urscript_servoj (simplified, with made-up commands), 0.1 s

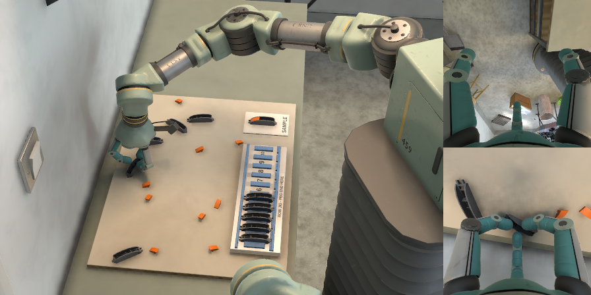R joints 69 52 -84 66 -127 86 122, 559 -463 845, 6 -5 -100, 66 75 0, 19, tips 0 -17 133, 15 9 133, -15 9 133. L joints 107 47 -97 92 -117 116 -84, 522 292 1106, 0 0 -100, 0 -100 0, 142, tips 0 82 147, 71 -41 147, -71 -41 147. Torso joints 420. Base. Camera 722 750 2113, -21 -67 -71, -95 31 -1
right: servoj([1.2002, 0.9095, -1.4609, 1.1531, -2.2132, 1.4953, 2.1302])
right: rq_move(222)
right: set_thumb([0.000, -0.017, 0.133])
right: set_index([0.015, 0.009, 0.133])
right: set_middle([-0.015, 0.009, 0.133])
left: servoj([1.8589, 0.8287, -1.7007, 1.6124, -2.0459, 2.0164, -1.4630])
left: rq_move(0)
left: set_thumb([0.000, 0.082, 0.147])
left: set_index([0.071, -0.041, 0.147])
left: set_middle([-0.071, -0.041, 0.147])
set_torso([0.420])
set_base([0.000, 0.000, 0.0000])

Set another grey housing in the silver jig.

right: servoj([1.2088, 0.9177, -1.4629, 1.1674, -2.2151, 1.5056, 2.1321])
right: rq_move(237)
right: set_thumb([0.000, -0.013, 0.133])
right: set_index([0.010, 0.006, 0.133])
right: set_middle([-0.010, 0.006, 0.133])
